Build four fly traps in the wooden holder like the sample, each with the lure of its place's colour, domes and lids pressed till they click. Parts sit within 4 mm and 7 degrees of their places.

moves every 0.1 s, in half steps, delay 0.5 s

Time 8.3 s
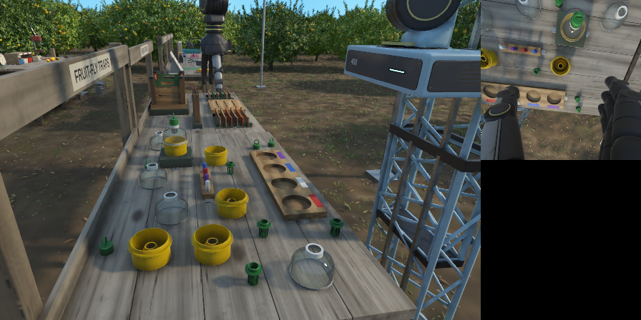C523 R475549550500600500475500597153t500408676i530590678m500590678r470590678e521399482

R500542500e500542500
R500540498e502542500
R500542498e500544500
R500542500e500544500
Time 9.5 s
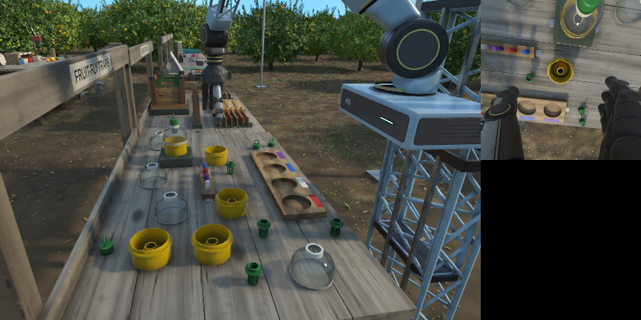C523 R475575550500600500475500597153t500408676i530590678m500590678r470590678e521426482

R500542500e500542500
R500540500e500540500
R500540500e500540500
R500538500e502540498
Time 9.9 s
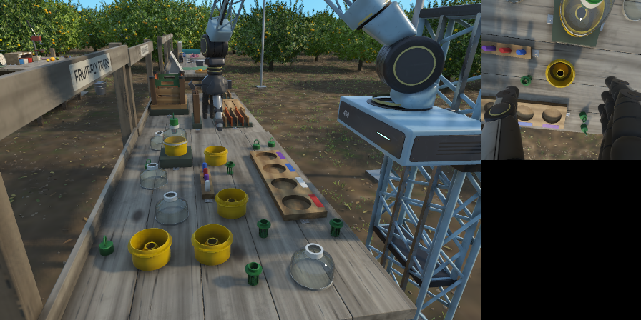C523 R475585550500600500475500597153t500408676i530590678m500590678r470590678e521435482

R502534500e504538498
R502528500e506534496
R500520500e504524498
R500512500e500514498
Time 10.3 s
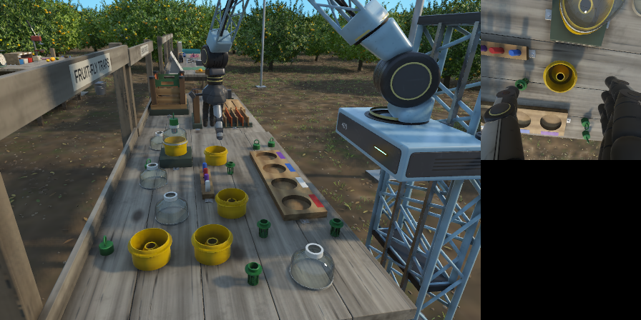C523 R475593550500600500475500597153t500408676i530590678m500590678r470590678e521444482

Re498504500
hold
hold
hold
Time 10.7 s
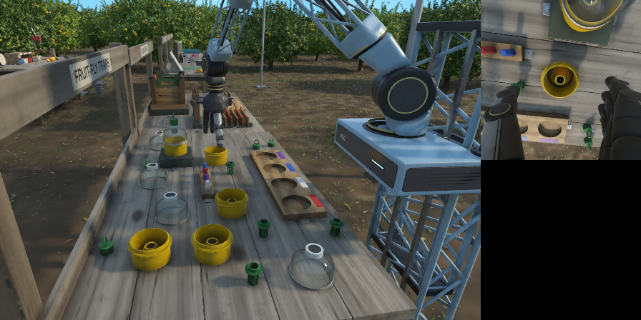C523 R476600550500600500475500597153t500408676i530590678m500590678r470590678e522451481

R498512498t500502500i500498500m500498500r500498500
R498524496t500505500i500495500m500495500r500495500
R498528498502500498500t500508500i500492500m500492500r500492500
R498522498t500510500i500490500m500490500r500490500
R498512498t500510500i500490500m500490500r500490500
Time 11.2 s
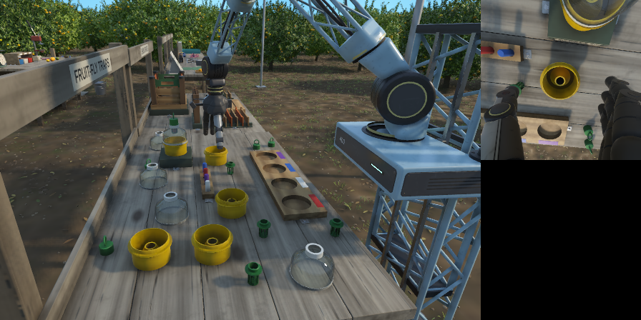C523 R475601550500600500475500597153t500408676i530590678m500590678r470590678e522451481

Rt500509499i500489499m500489499r500489499
Rt500507499i500491499m500491499r500491499
Rt500506500i500497500m500497500r500497500
Rt500503500i500499500m500499500r500499500
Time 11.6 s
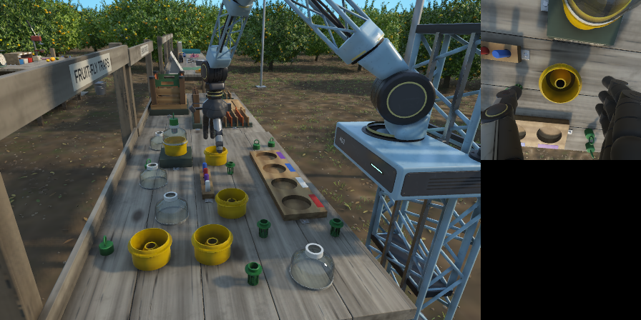C523 R475606550501600500475500597143t500416676i530581679m500581679r470581679e519454482

Rt500507502i500493501m500493501r500493501
Rt500498500i500498500m500498500r500498500
Rt500500499
R502512500t500503500i500499500m500499500r500499500
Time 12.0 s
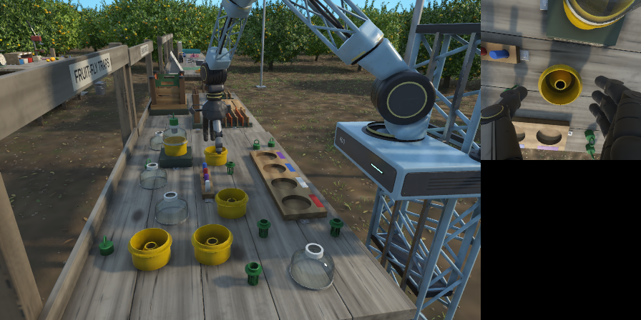C523 R475606550500600501475500597122t500425676i530570678m500570678r470570678e519454482

R502530500498500502500t500519501i500491501m500491501r500491501
R502544500t500501500i500501500m500501500r500501500
R502548502t500498499i500501500m500501500r500501500
R500540500t500496498i500500499m500500499r500500499
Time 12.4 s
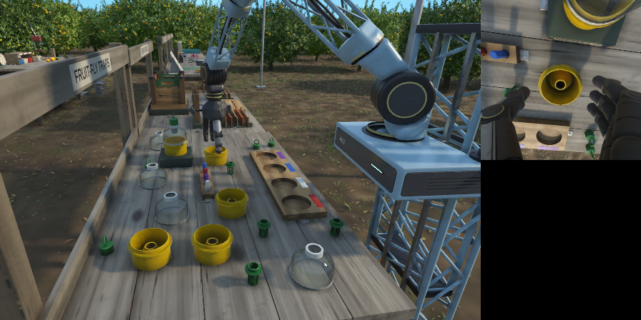C523 R475606550500600501475500597118t500427677i530568678m500568678r470568678e519454482

R500530500t500503498i500494499m500494499r500494499
R502516502t500509500i500490500m500490500r500490500
Rt500511500i500489500m500489500r500489500
R500500498t500510500i500489500m500489500r500489500
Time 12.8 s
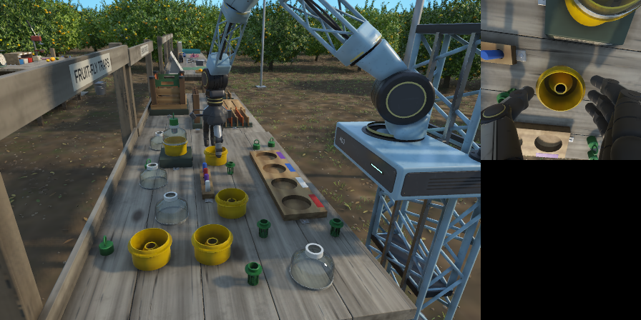C523 R475614550500600500475500597110t500433677i530566679m500566679r470566679e516458485

Ri500489500m500489500r500489500
Rt500497500i500501500m500499500r500501500
Rt500501501i500501500m500497500r500501500
Rt500507501i500500499m500495500r500500499
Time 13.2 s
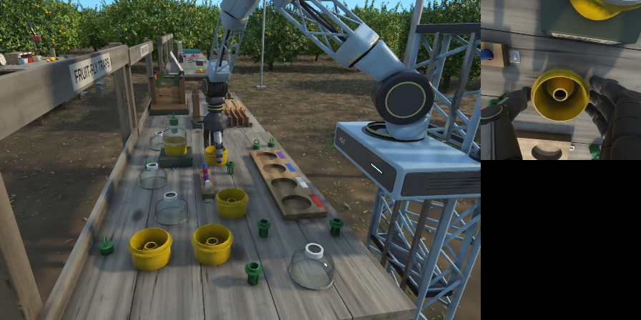C523 R475618550500600500475500597096t500438676i530557678m500557678r470557678e515461487

Rt500510500i500497500r500497500
Rt500513500i500493500m500490500r500493500
R504486500i500493500m500488499r500493500
R510466501m500486500
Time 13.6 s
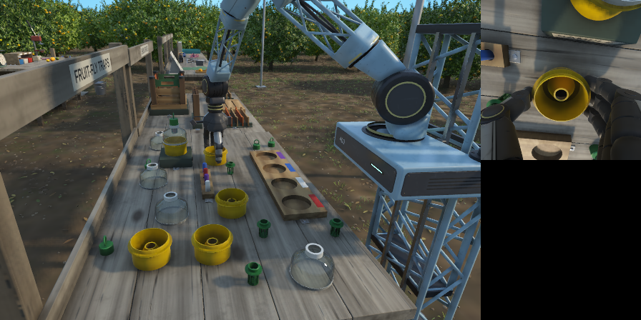C523 R475618550500600500475500597093t500439676i530551678m500555678r470551678e515461487

R528446502t500511499i500494499m500485499
R555438507
R579444509i500495500
R597458510
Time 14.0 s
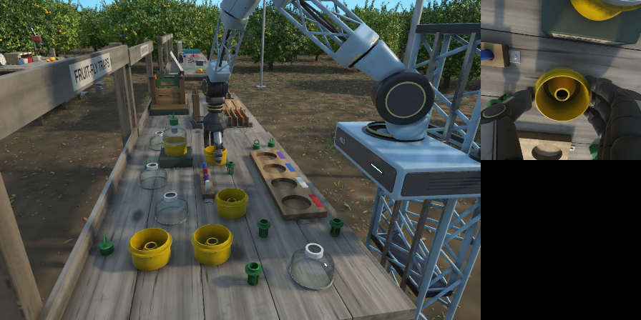C523 R475618550500600500475500597089t500443676i530548678m500555678r470546678e515460487

R605474511
R609484511502500498500
R609496513
R611506511
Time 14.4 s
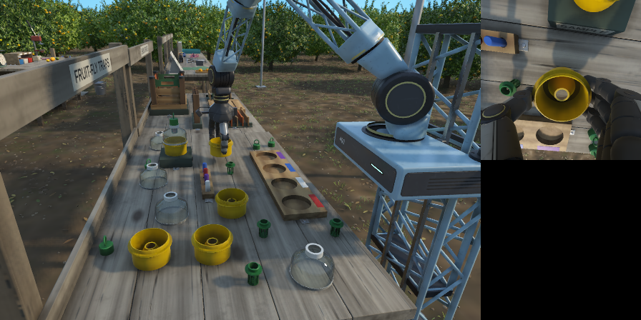C523 R486606551499600500475500597089t500443676i530547678m500554678r470545678e524450485

R603516511
R589522510
R565528506
R538530504
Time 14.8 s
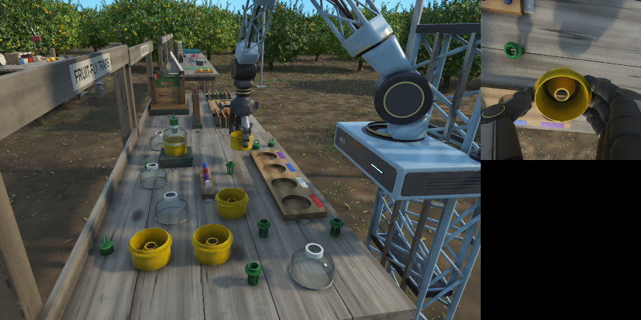C523 R508602554499600501475499597089t500443676i530547678m500555678r470545678e536441488

R518524501
R506510500
hold
R500498500
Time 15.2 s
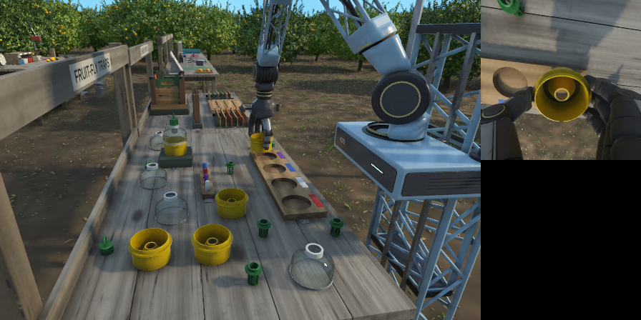C523 R526607556499600501475499597089t500443676i530547678m500554678r470545678e543439496

hold
R502504500
R504512498500500502500
R504518496
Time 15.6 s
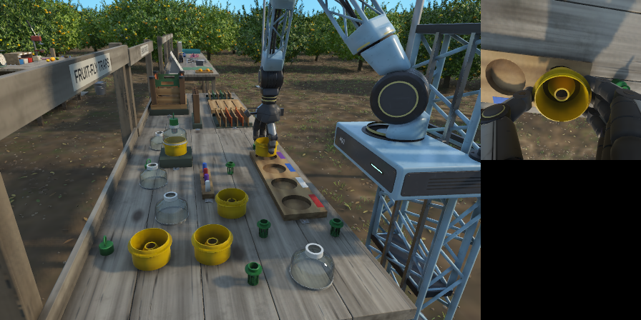C523 R529610556500600501475499597089t500443676i530547678m500554678r470545678e543440499

R502520498498500502500m500487500
R502520498t500505500i500498500m500494500r500499500
R502520500t500499500i500500501m500500501r500501500
R500516500i500501500m500501500
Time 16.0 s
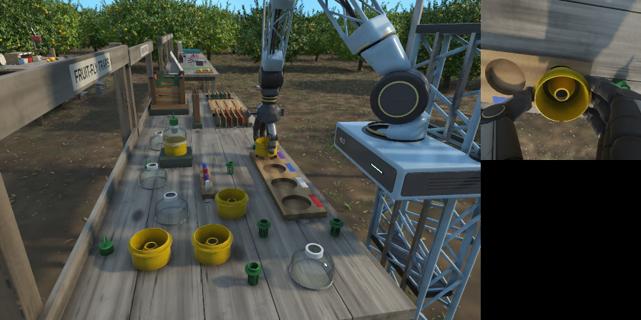C523 R529611556500600501475499597089t500443676i530547678m500554678r470545678e543441500

R500510500r500501500
R500504500t500499500i500501499m500500499r500501500
Ri500502500m500501500r500502500
Rt500495500i500507500m500505500r500507500
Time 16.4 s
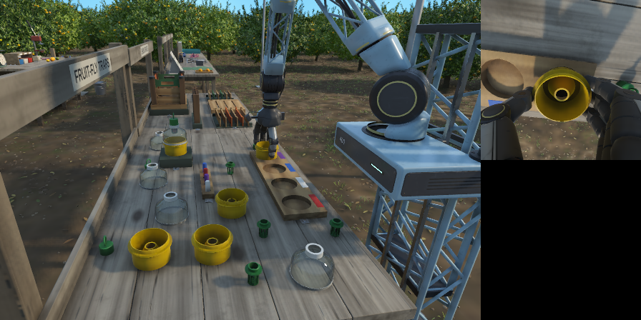C523 R530615555499600500475500597091t500442676i530548678m500555678r470545678e542443504

Rt500491500i500513500m500510500r500513500
Rt500489500i500515500m500511500r500517500
Rt500489500i500514500m500510500r500516500
Rt500494500m500505500r500511500
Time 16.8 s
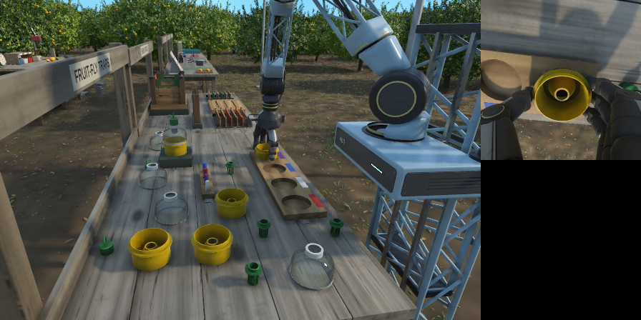C523 R530617556499600500475500597094t500440676i530549678m500557678r470546678e542444506

Rt500498500m500501500
Rt500501500m500499500
hold
R500482500
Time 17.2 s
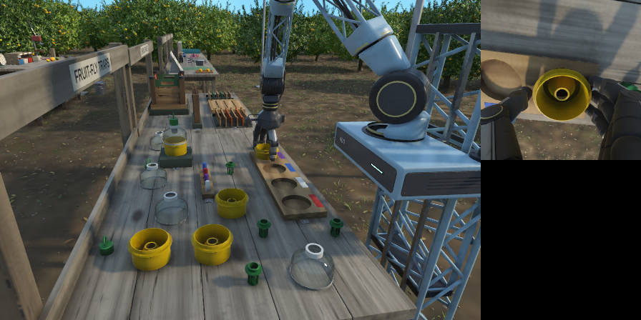C523 R530617556499600500475500597115t500430676i530564678m500568678r470563678e542444505

R500458498
R495434490
R489422479500496500500
R473432454500492500500
R459452424500488498500
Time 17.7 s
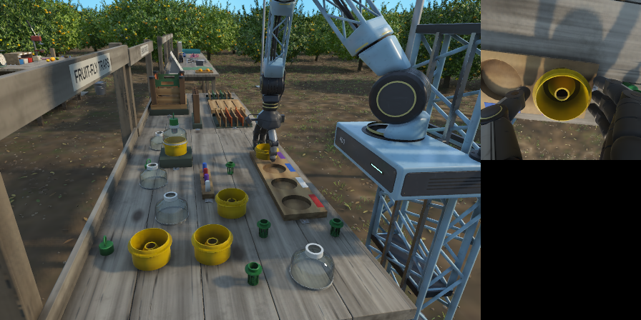C523 R530617556499600500475500597117t500430676i530568678m500569678r470568678e543443505

R452474405500484498500e501478418
R449484399500482498500e499482424
R453490397500484498500
R455492397500484500500
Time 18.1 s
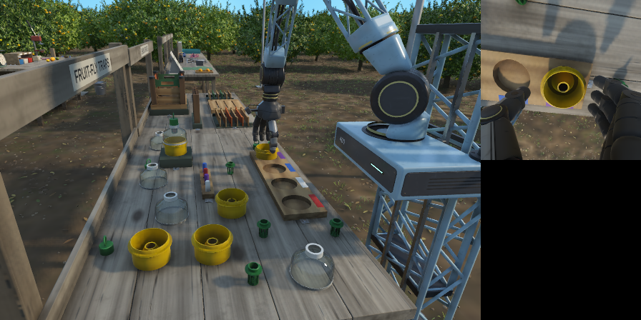C523 R528603553498600500474499596117t500430676i530568678m500569678r470568678e548434492

R457498397500482500500
R459498394498482500500
R461500394498484498500
R463502394500484500500
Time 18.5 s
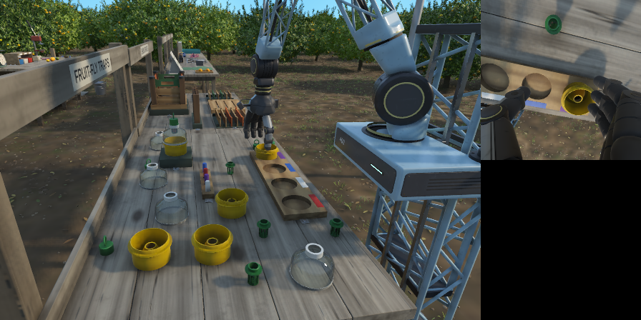C523 R518597533499600501463499593117t500429676i530568678m500569678r470568678e549430476

R465506392500482500500
R467508392498482500500
R469510392498484500500
R471510392498484500500
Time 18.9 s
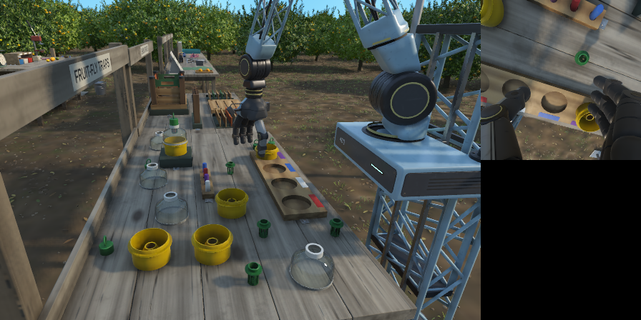C523 R509596511499600501452499588117t500429676i530568678m500569678r470568678e550428464

R475514391500484500500
R477518393500484500500
R482522401498484500500
R484522413498486500500
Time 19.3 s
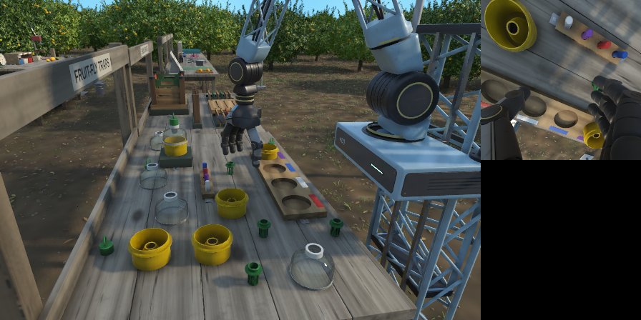C523 R502598488500600501441499581117t500429676i530568678m500569678r470568678e549428453

R490524437498490500500
R493524460
R497516482498498500500
R500506496
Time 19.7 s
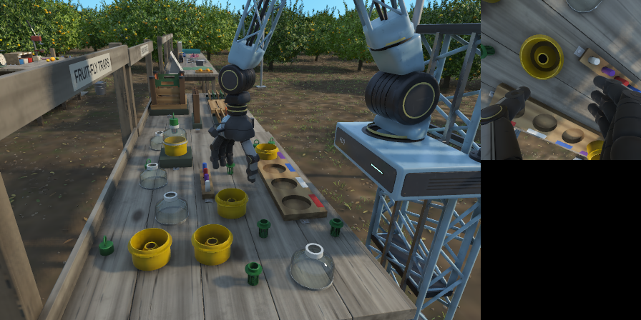C523 R497601466500600501432499574117t500429676i530568678m500569678r470568678e547430442

hold
hold
R500518500
R500536500
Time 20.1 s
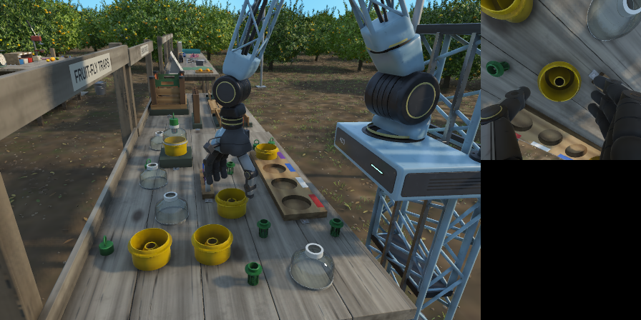C523 R495606454500600501428500569117t500429676i530568678m500569678r470568678e544433438

R500548500
R500546500498500502500t500502500i500499500m500499500r500498500
R502536500t500505500i500495500m500495500r500495500
R500524502t500509500i500492500m500492500r500492500
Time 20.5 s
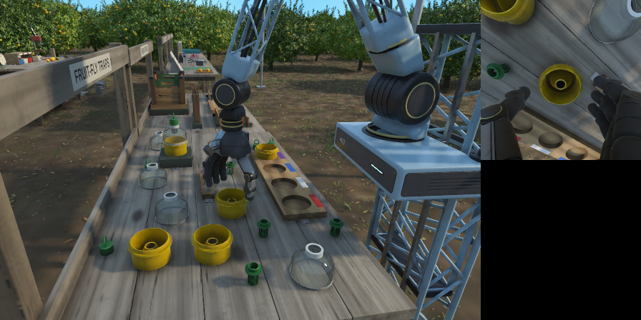C523 R495607454500600500428500569117t500429676i530568678m500569678r470568678e542434439

R500510500500500500500t500511500i500490500m500490500r500490500
Ri500489500m500489500r500489500
R500500500t500506500i500488500m500488500r500488500
Rt500505500i500488500m500488500r500488500
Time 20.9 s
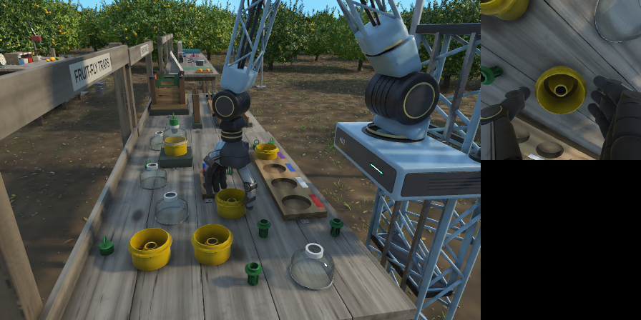C523 R495616453500600500428500569115t500430676i530568678m500569678r470568678e534439441

Rt500502500i500490500m500501500r500495500
Rt500494500i500495500m500502500r500495500
Rt500500501i500500499m500498500r500499500
Rt500506500i500499500m500495500r500497500
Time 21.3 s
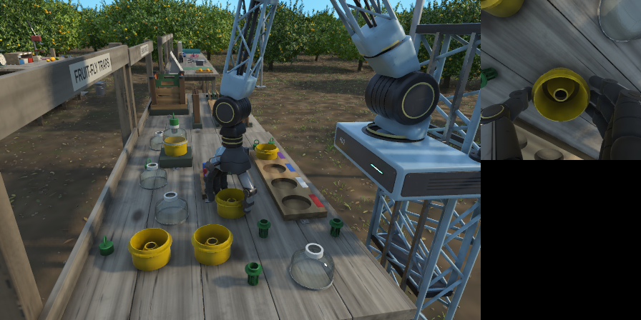C523 R496618453500600500428500569094t500440676i530556678m500557678r470556678e532440442

Rt500513500i500495500m500491500r500494500
Rt500514499m500491499
Ri500493499m500489499r500494499
Rt500512499r500494499
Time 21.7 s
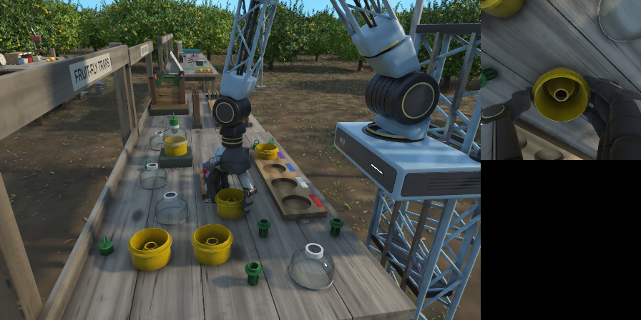C523 R495618453500600500428500569094t500438676i530546678m500555678r470547678e532440442

hold
hold
R505478508500498500500
R511458517500496500500
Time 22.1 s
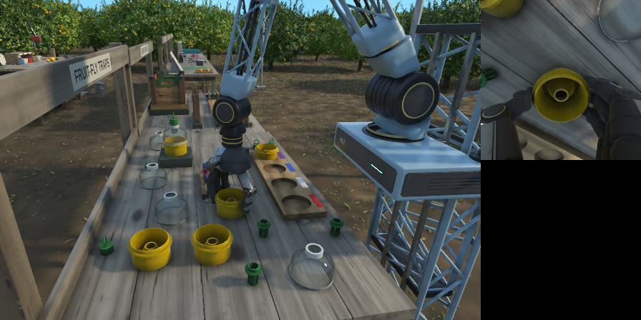C523 R495618453500600500428500569088t500442676i530545678m500553678r470544678e532440442

R523444541500494500500
R536448562500490500500
R543456581500486500500
R552466591500484500500
R554476595502484498500
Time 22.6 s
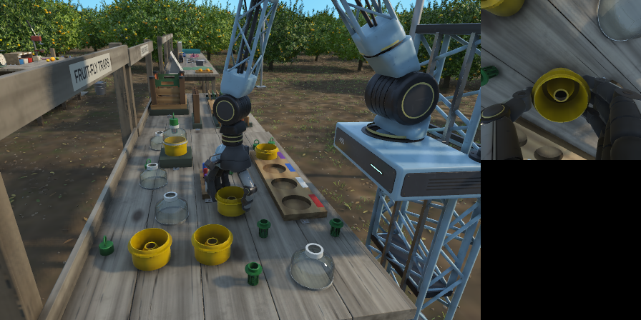C523 R496614455499600500427500568088t500442676i530545678m500553678r470544678e536437442

R554484597502484498500
R554490595502484498500e523488553
R554494595500484500500e519492549
R552498591500484500500e515496551
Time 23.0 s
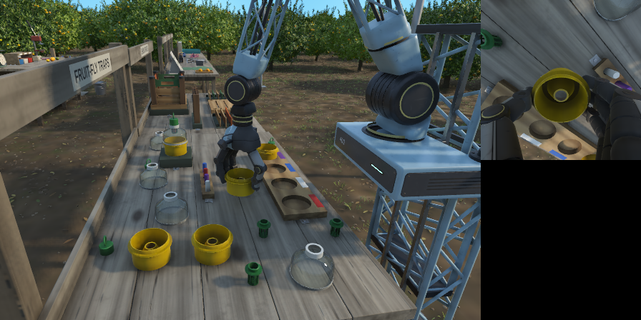C523 R505605471499600500421499561088t500442676i530545678m500553678r470544678e547429453

R550502587502486500500e516500555
R550506589502486500500e509504554
R552510593502484500500e499510548
R550516589502484498500e493514553
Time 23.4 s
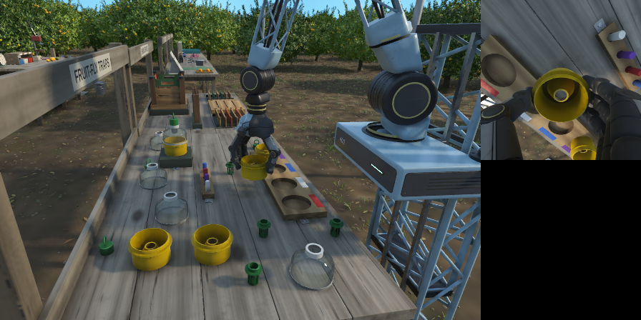C523 R516602491499600500414499551088t500442676i530545678m500553678r470544678e553426465

R545522581502486498500e494516561
R534526560502490500500
R523526539502494500500
R511520517
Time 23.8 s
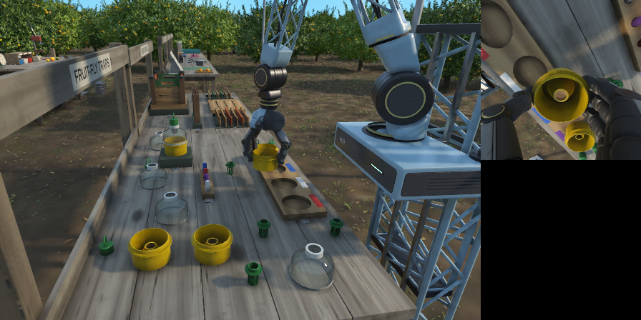C523 R527603510499600500409499541088t500442676i530545678m500553678r470544678e555427477

hold
R500502500500500500500
hold
hold
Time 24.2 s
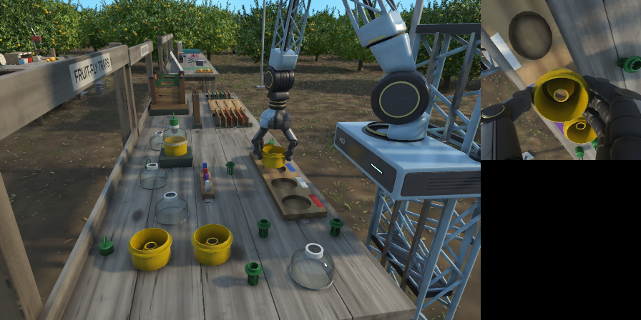C523 R534609523499600501406499534088t500442676i530545678m500553678r470544678e555430490

R500506500500500502500
R502514500500500504500
R504520502
R502518500
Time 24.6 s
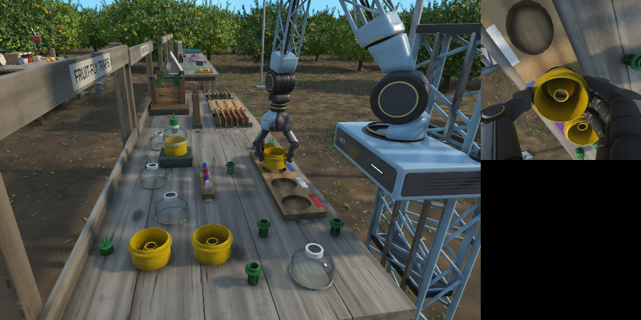C523 R535610524499600501406499534088t500442676i530545678m500553678r470544678e554431491

R500518498
R502520500
R500518500
R500510500
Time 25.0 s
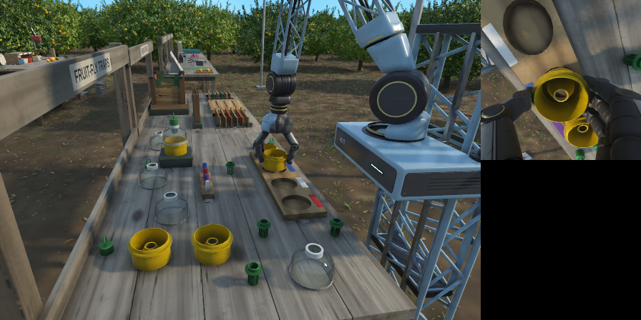C523 R535612524498600501406498534088t500442676i530545678m500553678r470544678e554433495

R500504500
hold
R500500500
hold
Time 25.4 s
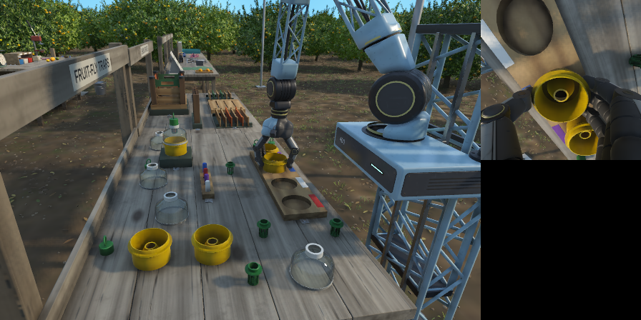C523 R535617524498600501406498534088t500442676i530545678m500553678r470544678e552435500

Rt500512500
Rt500509501i500500501m500493500r500501501
Rt500499504i500524503m500503503r500519503
Rt500479504i500549497m500522503r500550497
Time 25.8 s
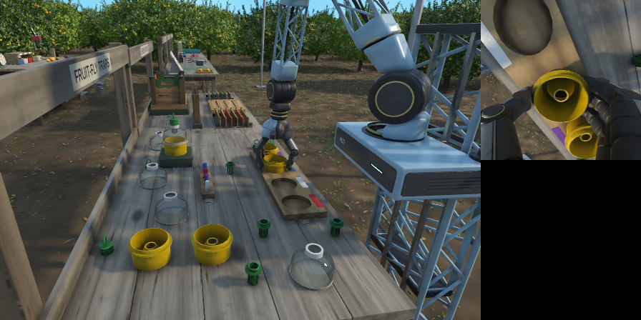C523 R535617524498600501406498534088t500442676i530545678m500553678r470544678e552436501

Rt500468501i500571481m500528501r500569484
Rt500472498i500551481m500530498r500552483
Rt500483497i500529484m500519497r500533481
Rt500492498i500513490r500513490
Rt500494498r500510492
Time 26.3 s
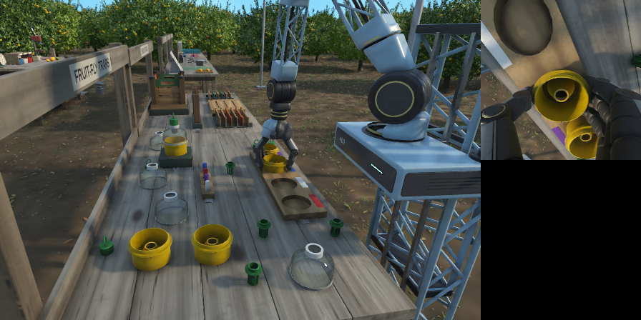C523 R535617524498600501406498534092t500442678i530557681m500557680r470555680e552436501

Rt500497499i500505496r500505496
R496488504t500502499m500496500
R493466510500498500500t500506499m500493499
R480450527500496500500t500509499m500490499
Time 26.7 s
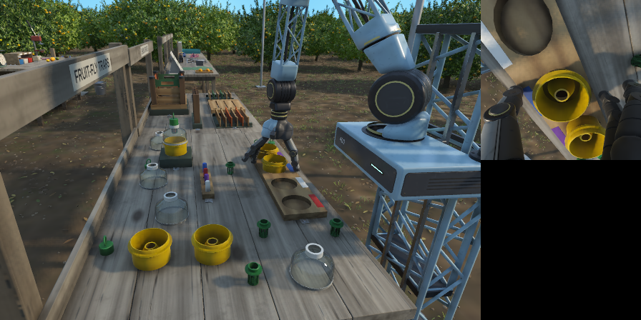C523 R535617524498600501406498534153t500412678i530618662m500589679r470618663e552436501

R465444550500494500500t500510499m500490499
R448450571502490498500t500510500m500490500
R439458580502488498500t500508500m500490500
R431466581502488498500t500507500m500490500
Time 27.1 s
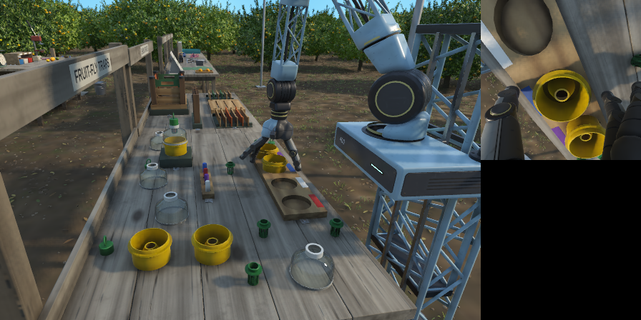C523 R534615525498600501406498534153t500410677i530624657m500588679r470625657e553434498

R427472583502488500500t500506499m500489500
R423478581504488500500t500507499m500489500
R421482579504486500500t500507499m500488500
R417484575504486500500t500508500m500488500e457532517
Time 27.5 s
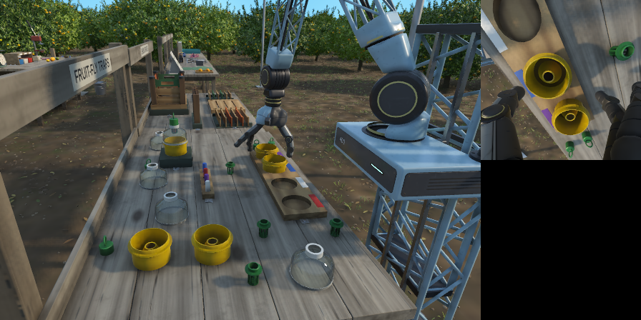C523 R526604536498600501404498528130t500422676i530624657m500575678r470624657e554432492

R414486572504486500500t500508500m500488500
R410490566504486500500t500509500m500488500
R408492566504486500500t500509500m500489500
R406494562504488502500t500510500m500489500
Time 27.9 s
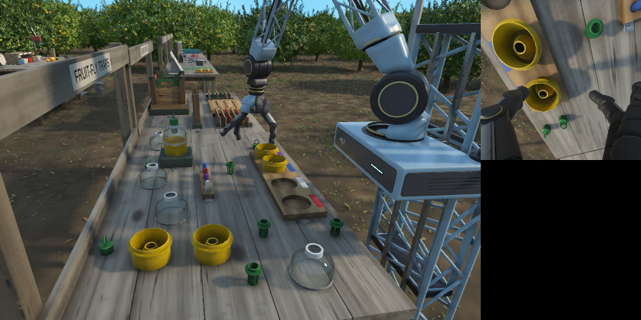C523 R511599552499600502402499520109t500429676i530624657m500562678r470624657e547436495

R403494556502488502500t500510500m500495500
R399496551502486502500t500509500m500495500
R397498549504486500500t500510500m500496500
R395500543504486500500t500510500
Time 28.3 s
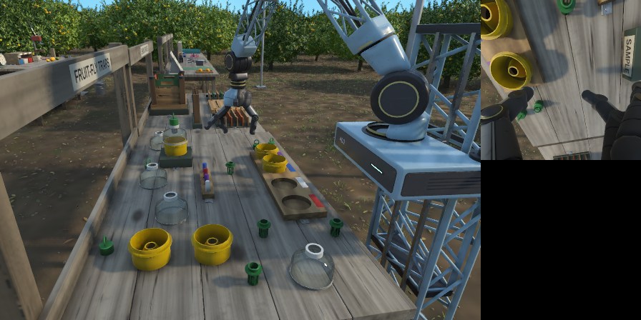C523 R492596567500600504400499509086t500438676i530624657m500547678r470624657e538445500

R394500537504486502500t500512500
R394502533504486502500t500502500i500499501m500495499
R392506529504486502500t500505499i500495505m500489498r500497503
R387508523504486502500t500502500i500501500m500501500r500500499
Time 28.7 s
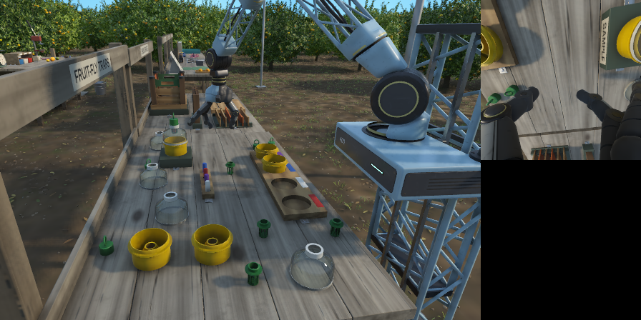C523 R472595579500600505400500499068t500448676i530624657m500540678r470624657e528456506

R389508519504486502500i500501499m500501501r500500499
R391510515504488502500t500503500m500506501r500502498
R394512511502488502500i500501499
R400516508502488502500i500503497
